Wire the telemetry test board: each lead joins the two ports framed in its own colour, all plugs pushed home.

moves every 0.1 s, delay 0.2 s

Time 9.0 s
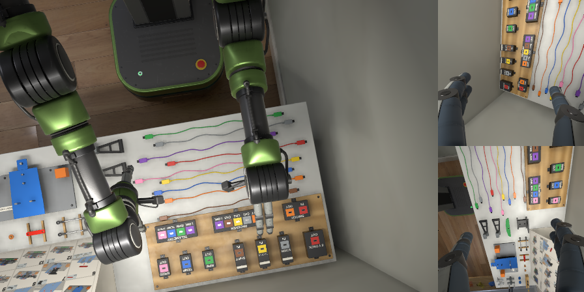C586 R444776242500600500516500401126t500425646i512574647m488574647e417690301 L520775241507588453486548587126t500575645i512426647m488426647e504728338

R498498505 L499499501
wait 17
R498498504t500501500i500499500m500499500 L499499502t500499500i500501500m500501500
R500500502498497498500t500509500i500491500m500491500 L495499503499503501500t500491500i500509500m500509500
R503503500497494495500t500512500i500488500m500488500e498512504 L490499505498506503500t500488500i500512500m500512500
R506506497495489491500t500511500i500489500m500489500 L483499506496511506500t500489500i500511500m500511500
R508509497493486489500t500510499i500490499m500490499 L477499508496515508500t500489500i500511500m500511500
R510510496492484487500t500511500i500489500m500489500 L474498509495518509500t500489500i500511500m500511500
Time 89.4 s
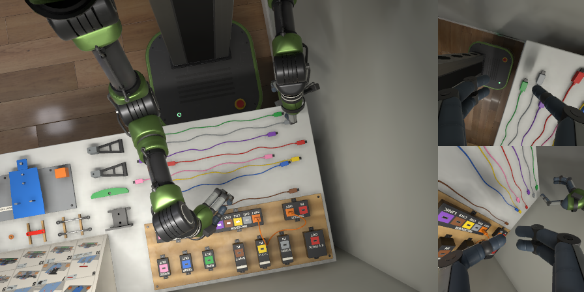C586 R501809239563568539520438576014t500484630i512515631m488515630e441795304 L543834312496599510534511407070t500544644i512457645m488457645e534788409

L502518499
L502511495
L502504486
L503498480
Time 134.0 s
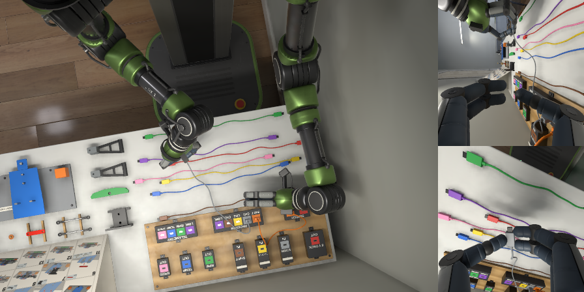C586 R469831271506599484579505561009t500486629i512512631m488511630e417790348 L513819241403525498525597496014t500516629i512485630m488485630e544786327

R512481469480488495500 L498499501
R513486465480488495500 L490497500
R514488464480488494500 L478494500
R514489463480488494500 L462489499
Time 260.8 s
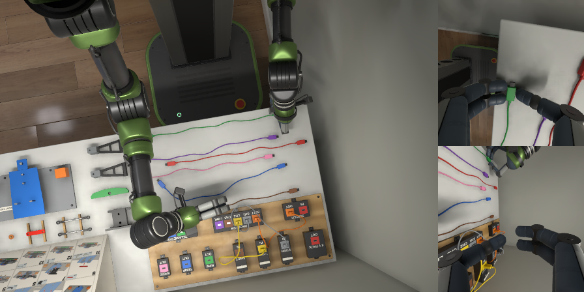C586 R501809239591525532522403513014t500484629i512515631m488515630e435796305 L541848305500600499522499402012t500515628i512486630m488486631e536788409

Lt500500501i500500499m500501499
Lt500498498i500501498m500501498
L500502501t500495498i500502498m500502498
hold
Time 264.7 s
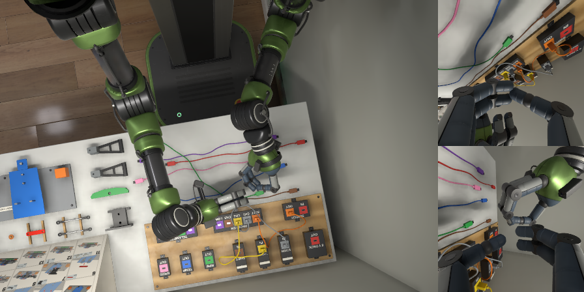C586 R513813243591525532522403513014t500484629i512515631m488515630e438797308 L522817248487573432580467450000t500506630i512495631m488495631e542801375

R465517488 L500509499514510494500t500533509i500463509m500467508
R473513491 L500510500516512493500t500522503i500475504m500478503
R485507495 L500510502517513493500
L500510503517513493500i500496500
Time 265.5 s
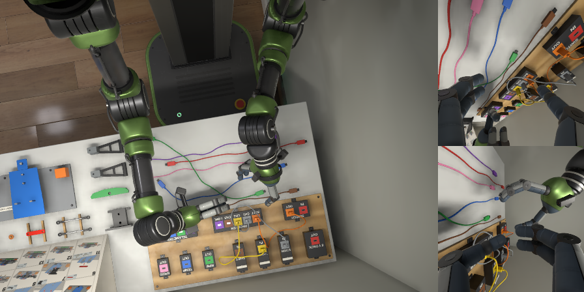C586 R501819238591525532522403513014t500484629i512515631m488515630e435797307 L522824249485591461562478425089t500554645i512447647m488448647e538802365

L501511504518513492500
L501511504518513492500
L501511505517513493500
L501511505516512494500
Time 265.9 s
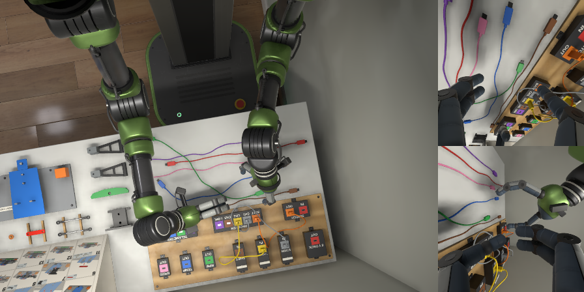C586 R501819238591525532522403513014t500484629i512515631m488515630e435797307 L522828251489598483548490413089t500554645i512447647m488448647e536802356

L501509504514510495500
L501505502509506496500
L500502502
hold
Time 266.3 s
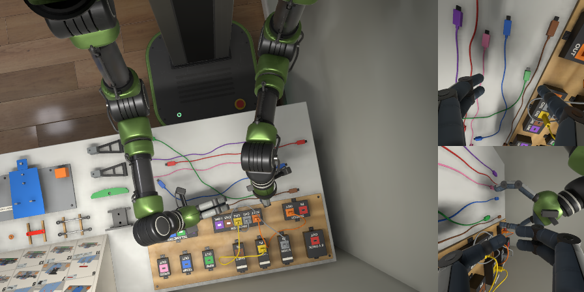C586 R501819238591525532522403513014t500484629i512515631m488515630e435797307 L523832253496600503535505406089t500554645i512447647m488448647e535802348

hold
hold
hold
L500508501
L500515501500499500500
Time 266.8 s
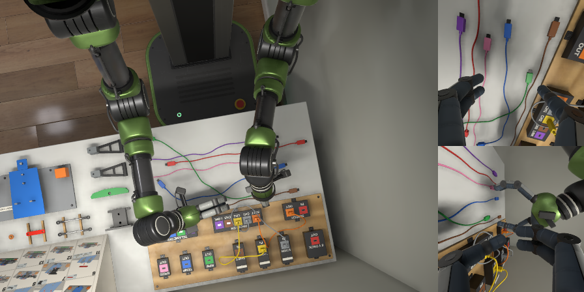C586 R501819238591525532522403514014t500484629i512515631m488515630e435797307 L523833253498600507533508406089t500554645i512447647m488448647e534802346

L500522502500498500500
L499522502
L499518504
L498511507
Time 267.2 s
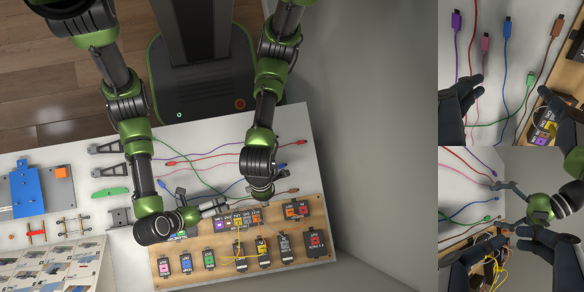C586 R501819238591525532522403513014t500484629i512515631m488515630e435797307 L523837253498600508534508406089t500554645i512447647m488448647e535802347

L495505515
L493500521
L492495522
L494490518i500504500m500503500
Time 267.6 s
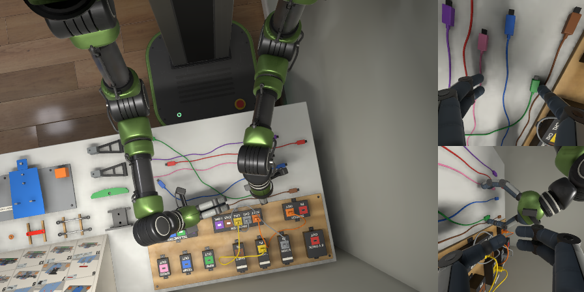C586 R501819238591525532522403513014t500484629i512515631m488515630e435797307 L522842255497600507535508407090t500554645i512447647m488448647e535802350

L498489507i500512496m500511496
L501490499499500500500i500512495
L504494492498500499500i500513490m500513490
L505497490i500513487m500513486
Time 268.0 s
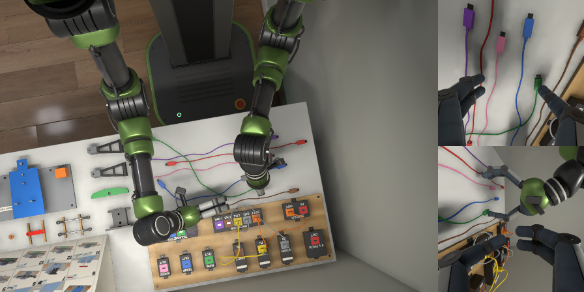C586 R501819239591525532522403514014t500484629i512515631m488515630e435797307 L520839261498600507535507407086t500554645i512451646m488451646e536802355

L506499489497499499500i500512489m500512488
L506500489i500511493m500510493
L505500490497500499500i500509498m500510498
L505500490497500499500i500506499m500511499
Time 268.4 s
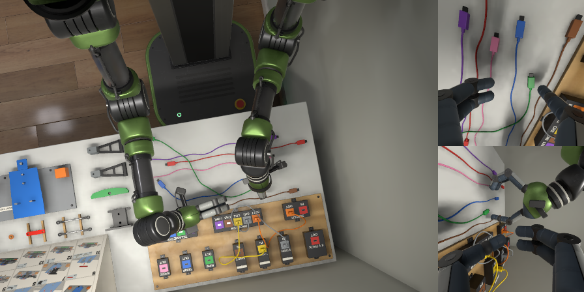C586 R501819238591525532522403513014t500484629i512515631m488515630e435797307 L521838258498600505535505406068t500554645i512469633m488469633e535802353

L505500490497500499500i500505500m500505500
L506500490497500499500i500505500m500505500
L505500492t500496501i500501500m500500499
L503500495t500492500i500502499m500502499
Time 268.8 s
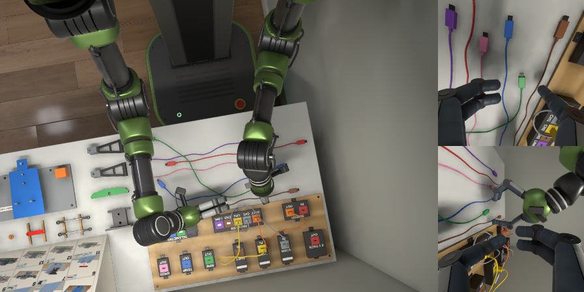C586 R501819238591525532522403513014t500484629i512515631m488515630e435797307 L523838254499600502535502406059t500554645i512477631m488479630e535802351

Li500502500m500501500
Lt500489493
Lt500488489
Lt500487485
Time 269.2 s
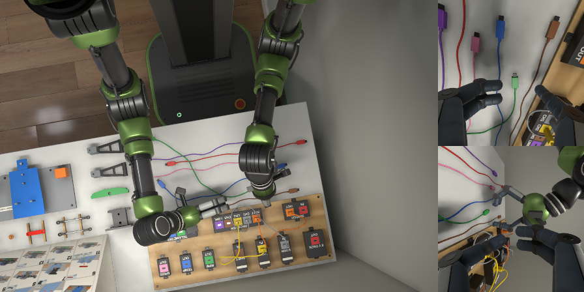C586 R501819238591525532522403513014t500484629i512515631m488515630e435797307 L525839251500600500535500406051t500548646i512480630m488481630e535802350

Lt500489489
Lt500489493
Lt500490497
Lt500492499
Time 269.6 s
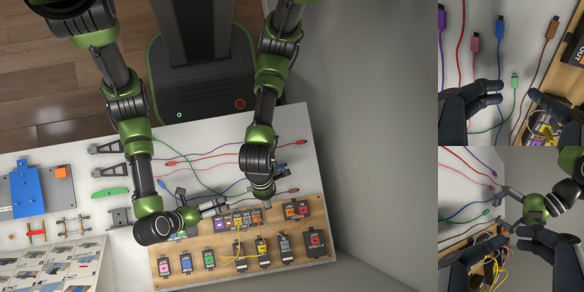C586 R501819238591525532522403513014t500484629i512515631m488515630e435797307 L525838251500600500535500406035t500533632i512481631m488481630e535802350

hold
Lt500495500
L500502500500498500500t500499500i500501500m500501500
L501509498500493500500t500497499i500503499m500503499
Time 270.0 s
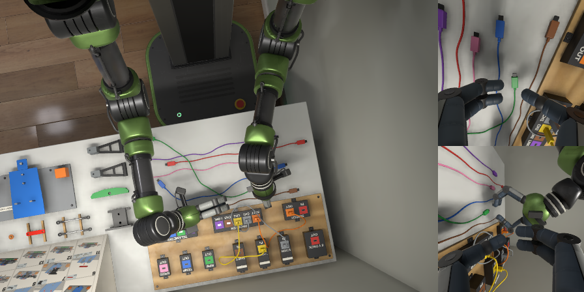C586 R501819238591525532522403513014t500484629i512515631m488515630e435797307 L525838251500600500535500406025t500523629i512481631m488481630e535802350

L502516496499490500500t500499500i500501500m500501500
L502520496499488500500t500497499i500502499m500502499
L502520497500491500500t500499501i500499501m500499501
L501518499500494500500
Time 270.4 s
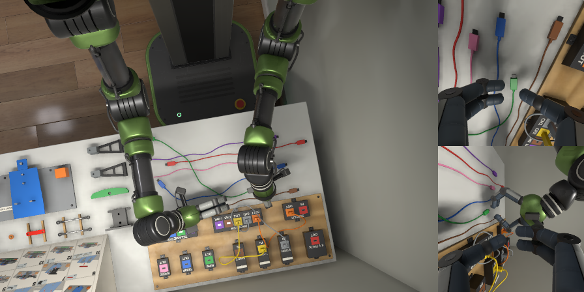C586 R501819238591525532522403513014t500484629i512515631m488515630e435797307 L525841250500600500541500409021t500520629i512483630m488483630e535802350

L500514500
L500508501i500499500m500499500
hold
hold
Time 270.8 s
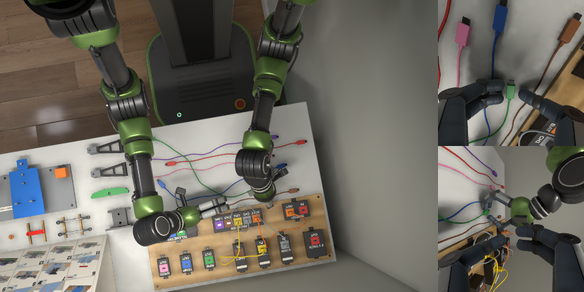C586 R501819238591525532522403513014t500484629i512515631m488515630e435797307 L525847249500600500548500412020t500520630i512482631m488482631e535802349

Lt500496501i500505500m500505500
hold
Lt500496501i500505500m500505500
Lt500496501i500505500m500505500
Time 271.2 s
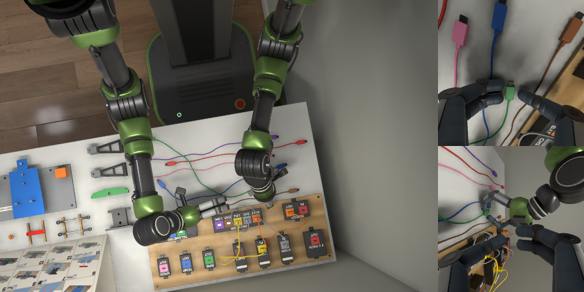C586 R501819238591525532522403513014t500484629i512515631m488515630e435797307 L525848249500600499549499413017t500517629i512484631m488483631e535802349

Lt500496501i500505500m500505500
Lt500500501i500501500m500501500
Lt500499499i500501499m500501499
Lt500497497i500503497m500503497
Lt500495497i500504497m500504497
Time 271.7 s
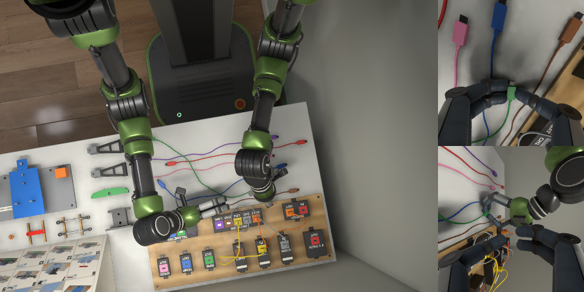C586 R501819238591525532522403514014t500484629i512515631m488515630e435797307 L525847249500600499549499413010t500514630i512488632m488487631e535802349

hold
Lm500503499
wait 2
L500499502
L500496502
L500489502
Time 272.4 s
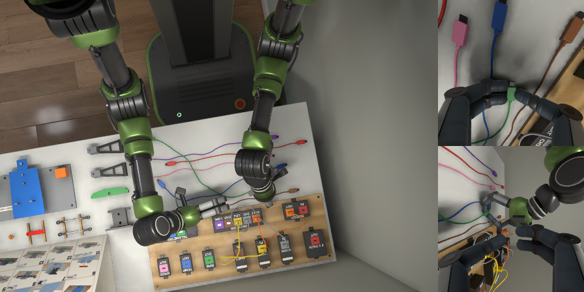C586 R501819238591525532522403513014t500484629i512515631m488515630e435797307 L525848249500600500549500413008t500514628i512488630m488488630e535802349

L500481501499499500500
L499474501495497502500
L499471501490495504500
L499472503486493506500
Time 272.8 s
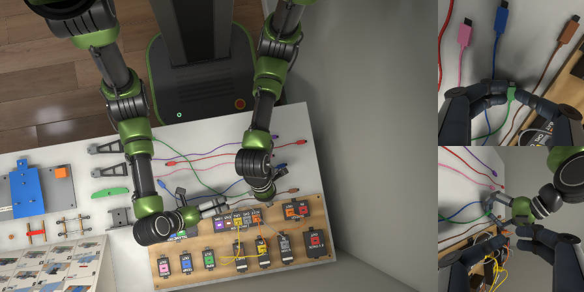C586 R501819238591525532522403513014t500484629i512515631m488515630e435797307 L525845250500600500549500413008t500513628i512488630m488488630e535802349

L499474503483491507500
L499476503481490508500
L499477502480490508500
L499477502480490508500
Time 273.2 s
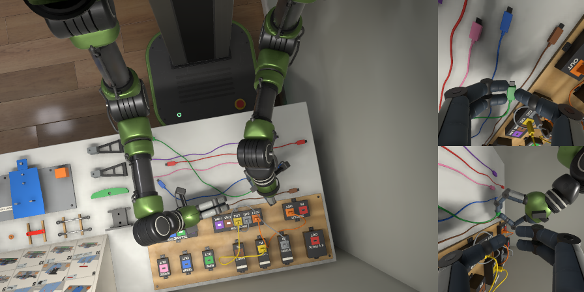C586 R501819238591525532522403513014t500484629i512515631m488515630e435797307 L525836250495599486555491417008t500513628i512488630m488488630e536802355

L499477502480491508500
R501499501 L497477501480491508500t500497499i500503499m500503499
R504497503 L496478501481491507500
R510494505 L495482500484492506500t500499503i500503502m500503501
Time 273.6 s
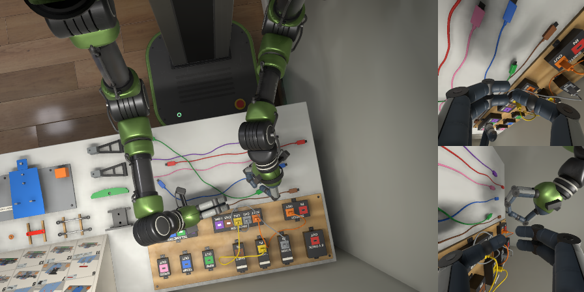C586 R501819238591525532522403513014t500484629i512515631m488515630e435797307 L525828249489592462566478428002t500510627i512491629m488490629e538802365

L497489500490495504500t500499503m500503501
Lt500498503i500503502m500503502
Lt500500501i500500501m500499501
L499500501t500498499i500502499m500501499
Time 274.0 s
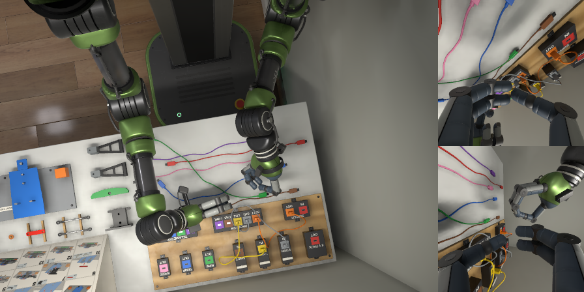C586 R503818239591525532522403514014t500484629i512515631m488515630e436797307 L523822249487582444574470440000t500508629i512493630m488493630e540802371

Lt500496497i500504498m500504498
Lt500494497m500505498
L500499501i500504498
Lt500499500i500501500m500501500
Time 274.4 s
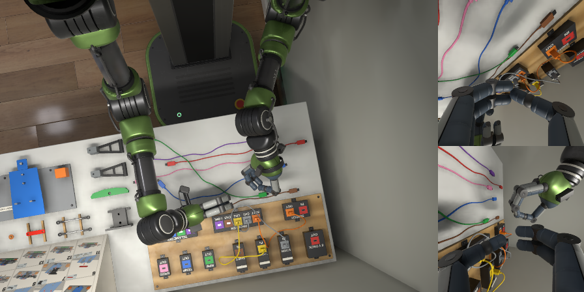C586 R503818239591525532522403513014t500484629i512515631m488515630e436797307 L523821249487581443574470440000t500506629i512495630m488494630e541801372

hold
hold
hold
hold
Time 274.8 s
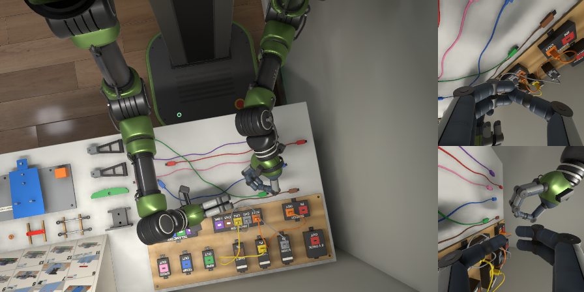C586 R503818239591525532522403513014t500484629i512515631m488515630e436797307 L523821249487582444574470440000t500505628i512496630m488496630e541802371

hold
hold
hold
hold
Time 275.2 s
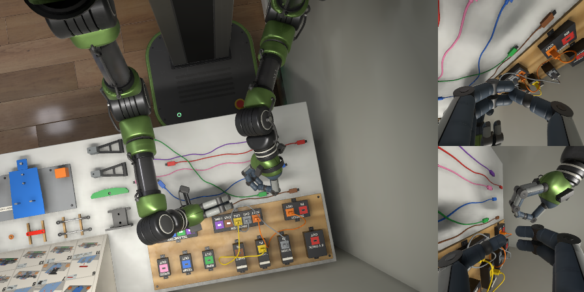C586 R503818239591525532522403513014t500484629i512515631m488515630e436797307 L523821249487582444574470440000t500505628i512496630m488496630e541802371

R497491500 L500501501502502499500t500501501i500499501m500499501
R495482499 L501502501505505498500t500515510i500486509m500485510
R493476499 L501505502509509496500t500535516i500463516m500463516
R493475499 L502507503512512494500t500542514i500455514m500455514
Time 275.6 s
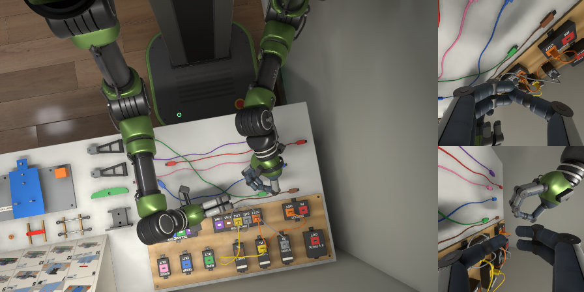C586 R503817239591525532522403513014t500484629i512515631m488515630e436797307 L523821249487582444574470440000t500506629i512496630m488496630e540802371

R495483499 L502508503514514493500t500534508
R497490500 L502509503516515493500t500521502i500479501m500480501
L502509503516515493500i500491500
L502509503516516492500m500496500
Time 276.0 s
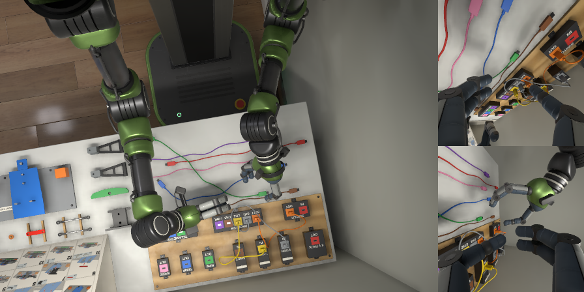C586 R501810239591525532522403514014t500484629i512515631m488515630e435796306 L524824249486589456564475428072t500544645i512456647m488456647e539802368

L502508503516516492500
L502509504516516492500
L501509504516515493500
L501510504516515493500
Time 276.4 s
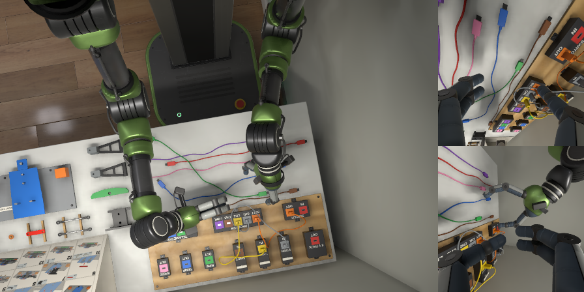C586 R501809239591525532522403513014t500484629i512515631m488515630e435796306 L524827251488596477548485414090t500554645i512447647m488447646e537802360

L501509503516514493500
L501508503514513494500
L501505502510510495500
L501503502506506497500
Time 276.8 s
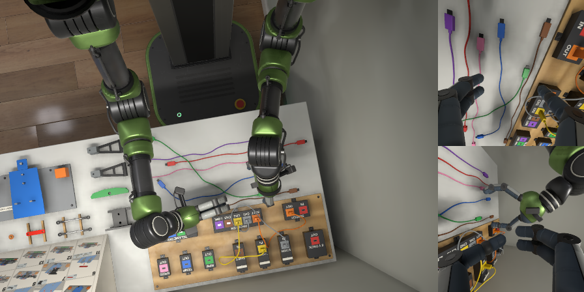C586 R501809239591525532522403513014t500484629i512515631m488515630e435796306 L525831252494600497531499405090t500554645i512447647m488447646e536802352

hold
L500500501501501500500
L500500501
hold
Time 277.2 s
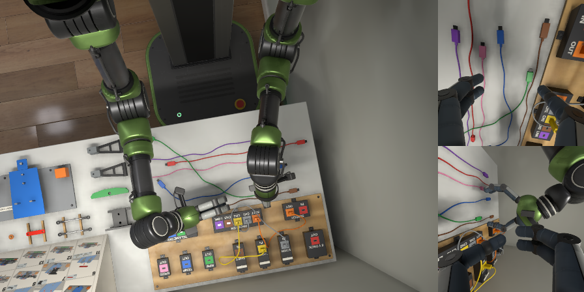C586 R501809239591525532522403513014t500484629i512515631m488515630e435796306 L525833253498600507523507403090t500554645i512447647m488447646e535802348

L500500501500500500500
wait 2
L500507501500499500500
L501514501500498500500
L502521501
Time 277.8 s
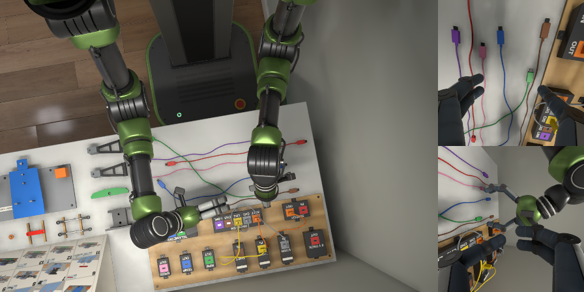C586 R501809239591525532522403513014t500484629i512515631m488515630e435796306 L525833253498600507522508403090t500554645i512447647m488447646e535802348

L502522501500498500500
L501518504
L499511507
L496505516
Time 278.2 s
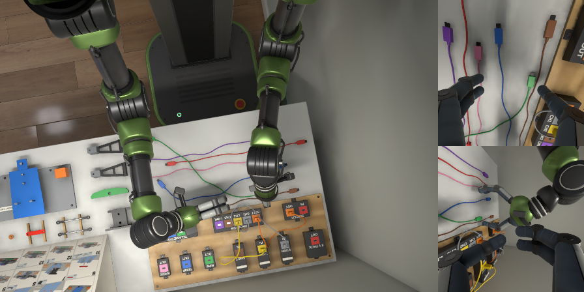C586 R501809239591525532522403513014t500484629i512515631m488515630e435796306 L526839253498600508524508403090t500554645i512447647m488447646e535802349

L494501523
L493500529
L494497528
L496492519
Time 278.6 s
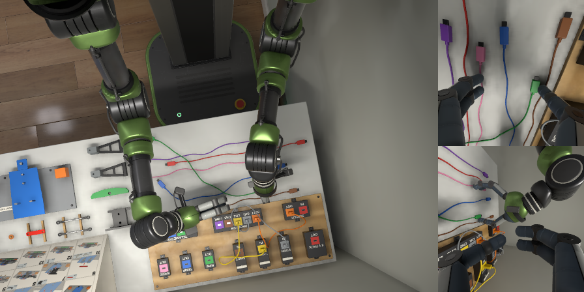C586 R501809239591525532522403513014t500484629i512515631m488515630e435796306 L525842257498600508525508403090t500554645i512447647m488447646e536802353

L498486507500499500500t500499500i500504500m500505500
L501488497499499499500i500512496m500513495
L503493491498498499500
L504498490498498499500i500513490m500513489
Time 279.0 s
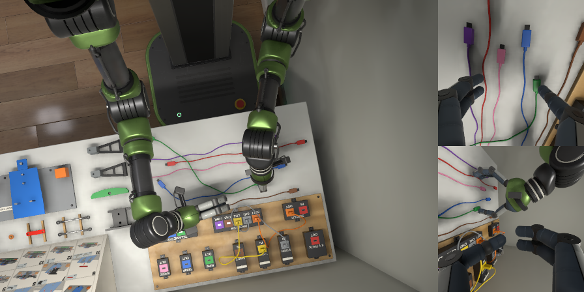C586 R501809239591525532522403514014t500484629i512515631m488515630e435796306 L523840264498600507525508403090t500554645i512447647m488447646e537803359

L504499489497498500500i500513486m500513487
L504500489497498499500i500512489m500512490
L504500489497498499500i500510493m500511494
L504500489497497499500i500510498m500509498
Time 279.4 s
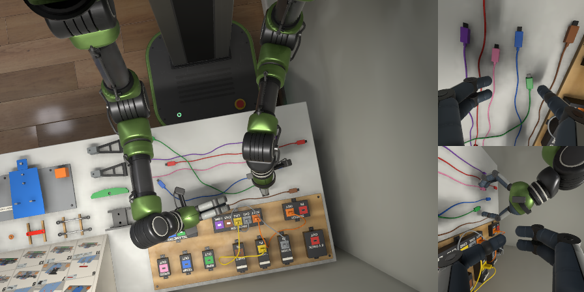C586 R501809239591525532522403513014t500484629i512515631m488515630e435796306 L524838260499600505527505404072t500554645i512464637m488465636e536803357

L504500489i500506499m500506499
L504500490497498500500i500505500m500505500
L504500492498498499500i500505500m500505500
L503500495t500496501i500501500m500501500
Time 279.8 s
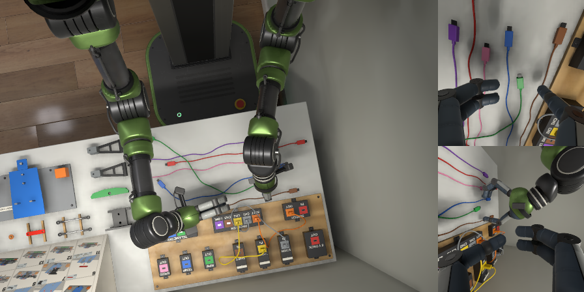C586 R501809239591525532522403513014t500484629i512515631m488515630e435796306 L526838256500600502530502405060t500554645i512476631m488477631e536802355

Lt500496500i500503500m500503500
Lt500488495i500502500
Lt500489493
Lt500487487
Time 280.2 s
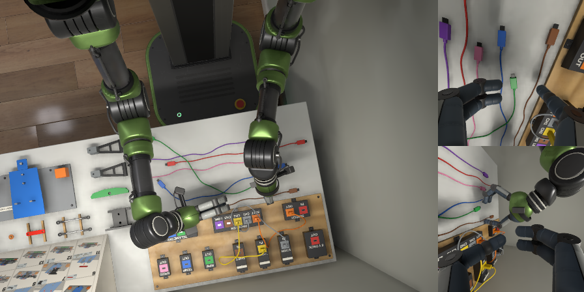C586 R501809239591525532522403513014t500484629i512515631m488515630e435796306 L527838254500600500532500405055t500551646i512479631m488480631e536802353

Lt500487487
Lt500488491
Lt500489495
Lt500490499
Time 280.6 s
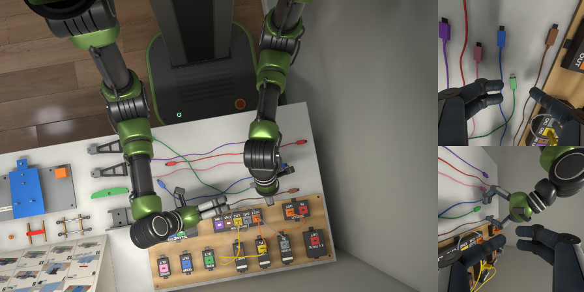C586 R501809239591525532522403513014t500484629i512515631m488515630e435796306 L527838254500600500532500405037t500536634i512481631m488482630e536802353

Lt500494499
Lt500495500
L500503500500499500500t500499500i500501500
L500511499499495500500t500497499i500503499m500502499
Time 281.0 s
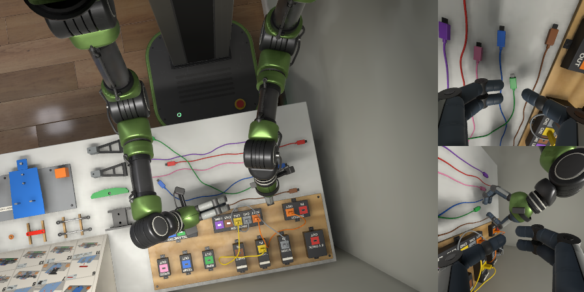C586 R501809239591525532522403513014t500484629i512515631m488515630e435796306 L527838254500600500532500405025t500524630i512481631m488482630e536802353

L500518497499492500500t500499500i500501500m500501500
L499521497500492501500t500497499i500501499m500501499
L500520498500495500500t500499500i500499500m500499500
L500517500500497500500
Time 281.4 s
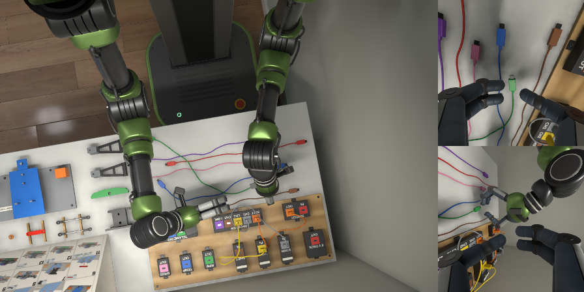C586 R501809239591525532522403513014t500484629i512515631m488515630e435796306 L527841253500600500536500407021t500521629i512483630m488483630e536802353

L500512501m500499501
hold
hold
L499502501t500500501
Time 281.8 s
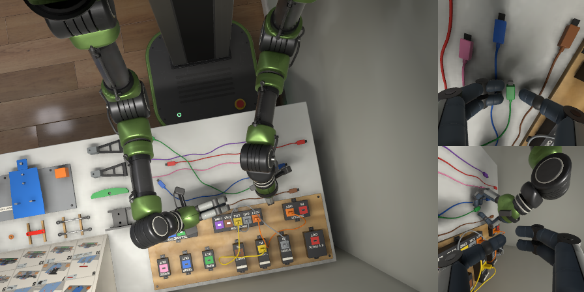C586 R501809239591525532522403513014t500484629i512515631m488515630e435796306 L527848252500600500540500409021t500520629i512482630m488482630e536802353

Lt500496501i500504501m500505500
hold
Lt500496501i500505500m500505500
L500502502t500496501i500505500m500505500
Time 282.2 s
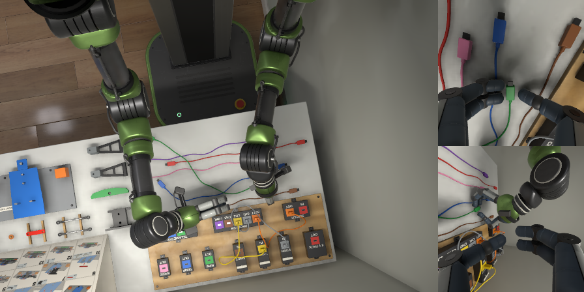C586 R501809239591525532522403513014t500484629i512515631m488515630e435796306 L527848252500600500541499409018t500518629i512483631m488483631e536802353

Lt500496501i500505500m500505500
Lt500498501i500502500m500505500
Lt500499499m500501499
Lt500496498i500503498m500503498
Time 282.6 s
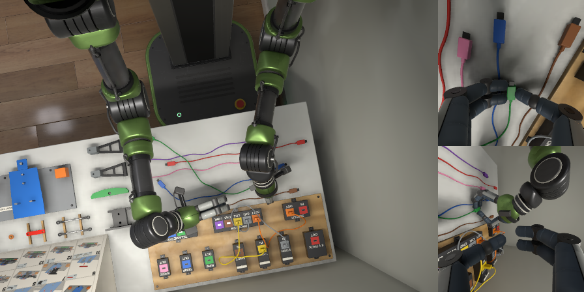C586 R501809239591525532522403513014t500484629i512515631m488515630e435796306 L527848252500600499541499409010t500514629i512487631m488488631e536802353

Lt500494497i500505498m500504498
Li500505498m500505498
hold
hold
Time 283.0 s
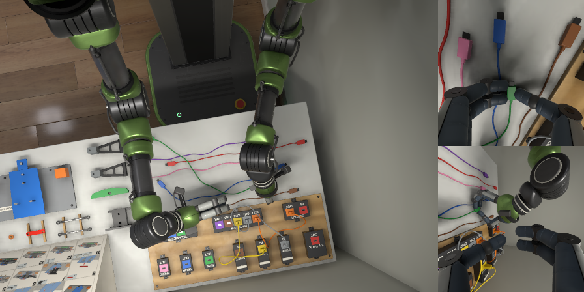C586 R501809239591525532522403513014t500484629i512515631m488515630e435796306 L527848252500600500541500409008t500513629i512488631m488489630e536802353

L500500502
L500497502
L500490501
L500481501499500501500
L500474501495497503500
